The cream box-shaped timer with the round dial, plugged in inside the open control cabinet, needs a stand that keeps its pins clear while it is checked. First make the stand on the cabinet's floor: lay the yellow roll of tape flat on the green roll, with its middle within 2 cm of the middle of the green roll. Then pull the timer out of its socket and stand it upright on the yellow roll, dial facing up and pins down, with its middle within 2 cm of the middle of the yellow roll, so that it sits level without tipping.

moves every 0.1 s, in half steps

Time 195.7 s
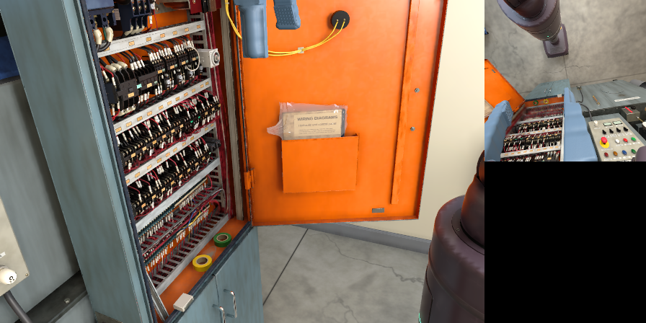C525 R504524394499600500455500411116e560449384

R503498500
R503500500
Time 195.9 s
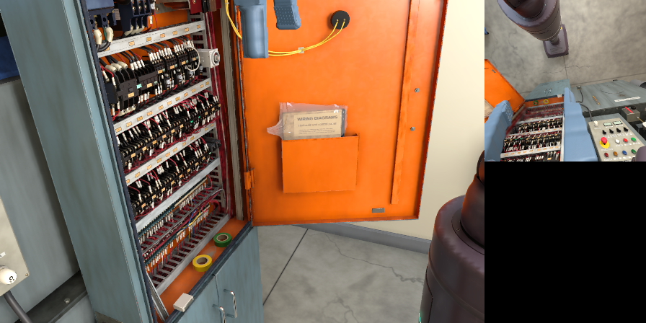C525 R504524394500600500455500411116e560449384

R503508500e500510500
R503518500e500522500
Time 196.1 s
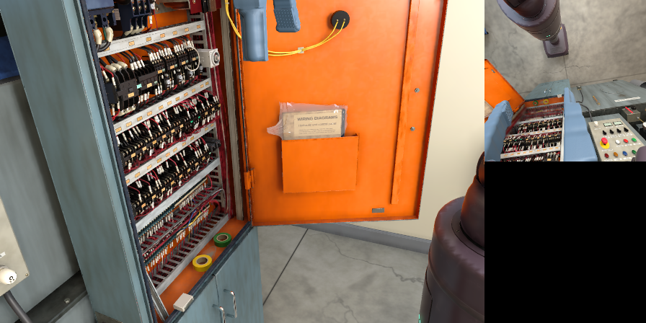C525 R504526394500600500455500411116e560450384

R504528498e500532500
R504536498e503538500
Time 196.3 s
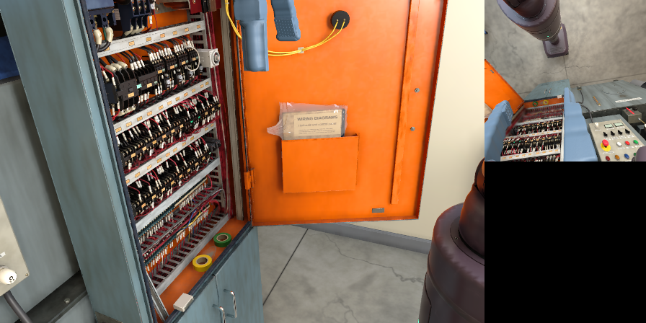C525 R504530394500600500455500411116e560453384

R503542500e503540500
R504542501e500540500
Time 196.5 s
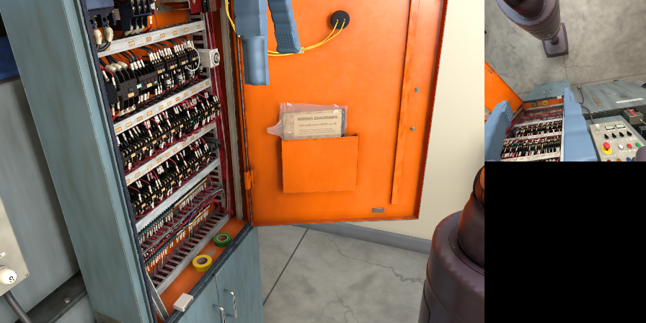C525 R503534394499600500455500411116e560457384

R506542499e500542500
R504538498e500542500
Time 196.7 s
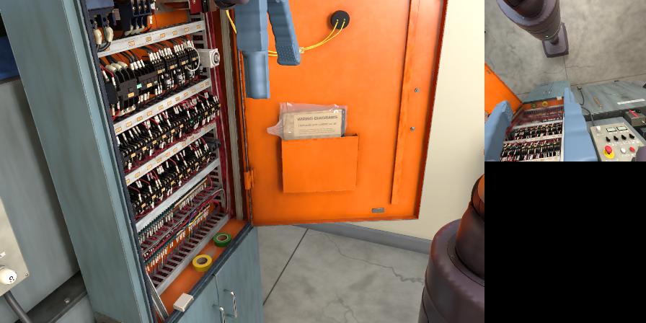C525 R504539394500600500455500411116e560462384

R503538500e500542500
R503538500e500540500
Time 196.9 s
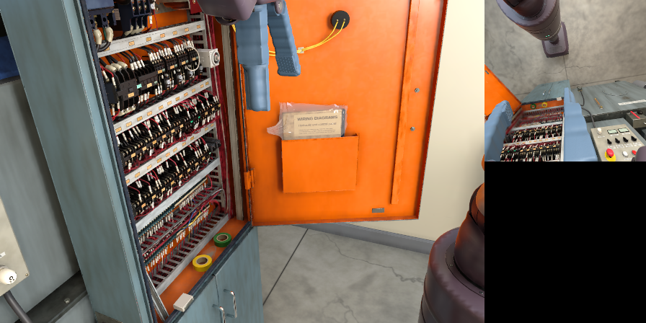C525 R503543394499600500455500411116e560467384

R504538498e500540500
R506536499e501540498
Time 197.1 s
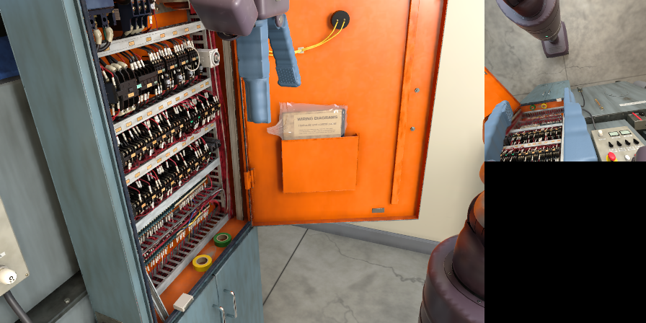C525 R504549394500600500455500411116e560471384

R504536501e500540500
R503536500e500540500
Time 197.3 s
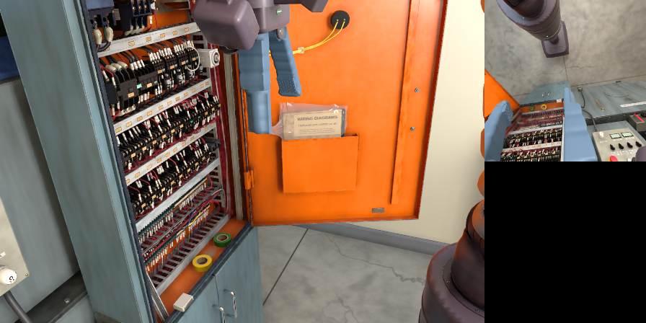C525 R504554394500600500455500411116e560476384

R503536500e500540500
R503538500e500540500
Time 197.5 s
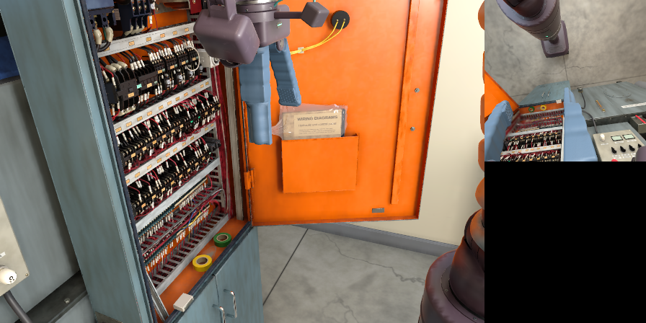C525 R504558394500600500455500411116e560480384

R504536498e500540500
R504538498e500540500
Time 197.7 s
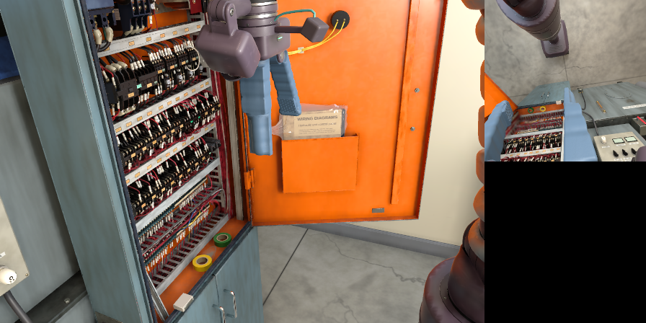C525 R504562394500600500455500411116e560485384

R503538500e500540500
R503536500e500540500
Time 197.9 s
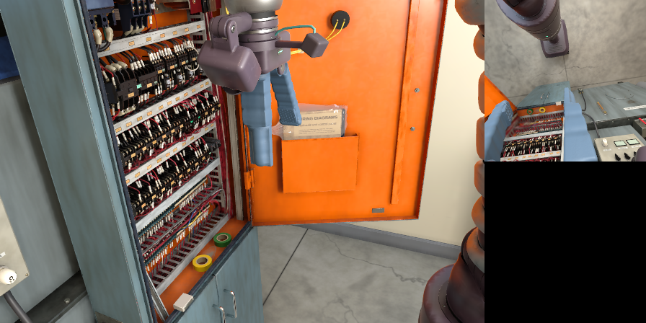C525 R504567394500600500455500411116e560489384

R503536500e500540500
R503538500e500540500
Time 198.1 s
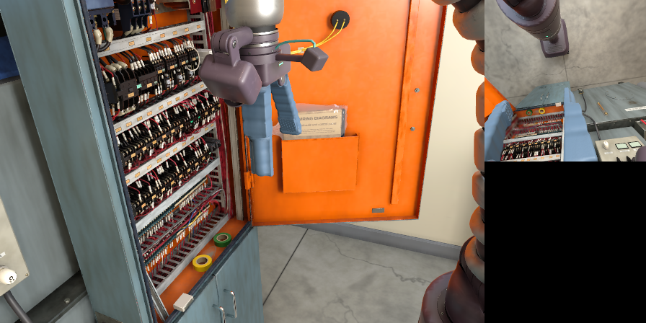C525 R504572394500600500455500411116e560494384

R503536500e500538500
R503532500e500538500
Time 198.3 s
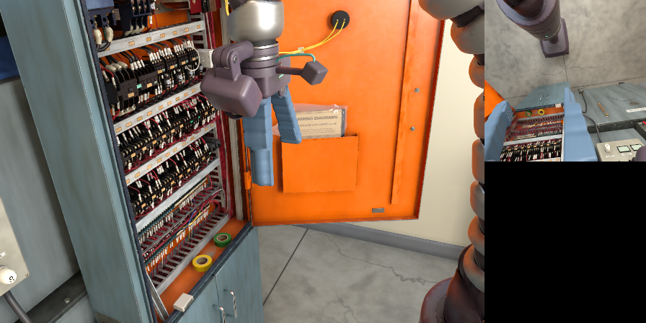C525 R504576394500600500455500411116e560498384

R504524498e500536500
R504516498e500530500
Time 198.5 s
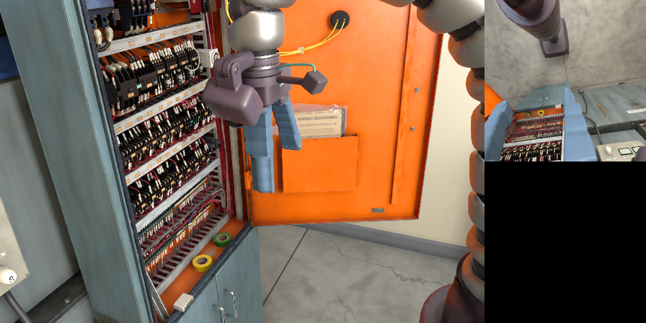C525 R504579394500600500455500411116e560502384

R503506500
hold
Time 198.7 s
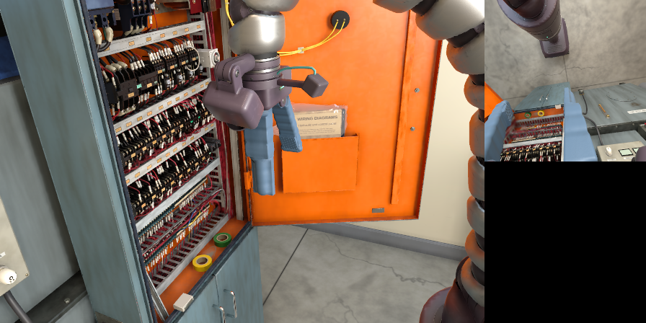C525 R504579394500600500455500411116e560504384

hold
hold
hold
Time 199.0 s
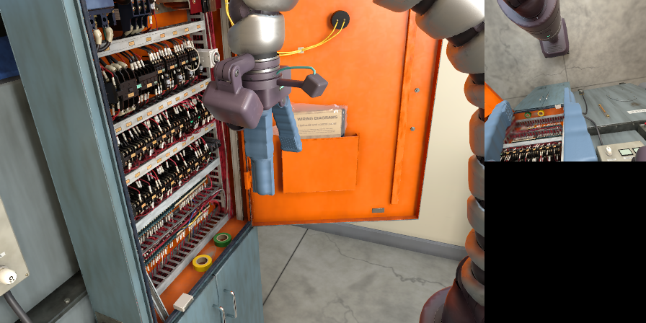C525 R504579394500600500455500411116e560504384

R492518522502502504500
R482540545503502505494
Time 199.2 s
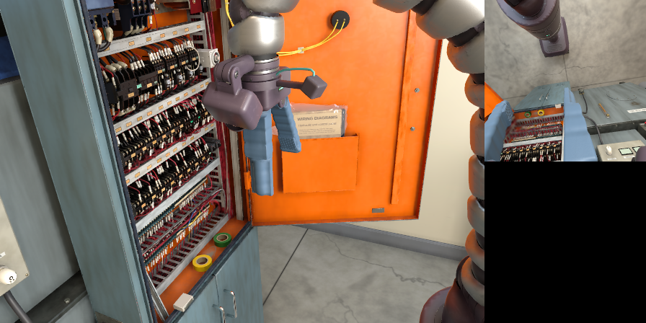C525 R503581396498600501454500411116e560504385

R478556559503504505500
R469564567505504509491
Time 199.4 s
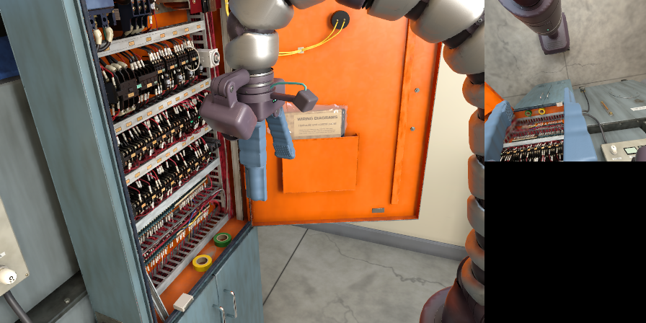C525 R500587402497600502453500412116e558506388

R468566572507504511500
R471566571507506511500
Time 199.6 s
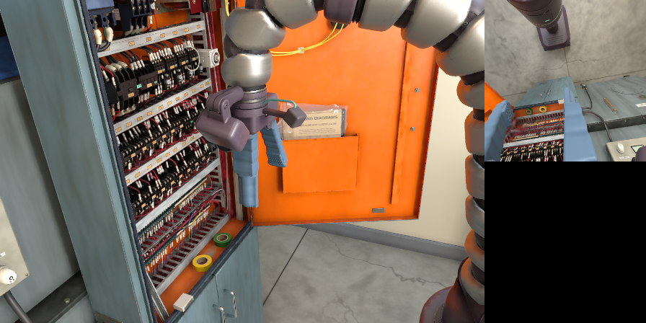C525 R497593408495600503452500412116e556509393

R471562571507506513500
R469564573507506513490
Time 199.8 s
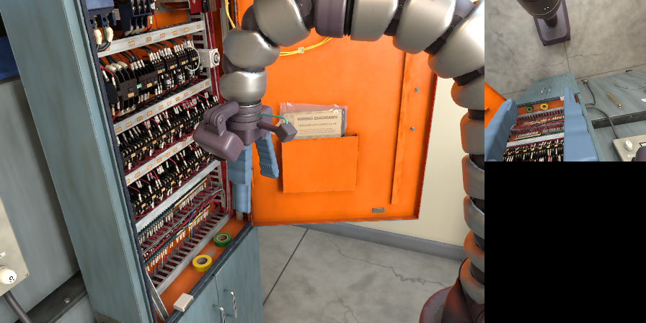C525 R493600416492600504450500413107e554512397

R469564570508506512500
R468564572508504512497
